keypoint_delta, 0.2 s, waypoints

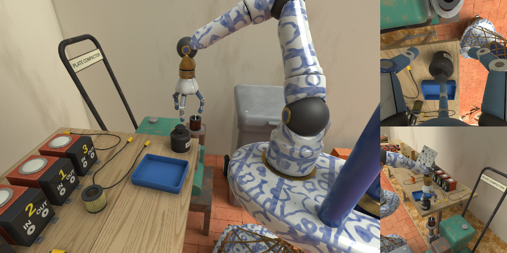R -11 398 735, -1 100 -1, 71 0 -70, 100, tips 0 -59 147, 50 29 147, -50 29 147. Base. Camera 536, 1 54 84, 100 -1 0

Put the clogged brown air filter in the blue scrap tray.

R520500556497501503503501497t500499500i500500500m499500500 B500500500
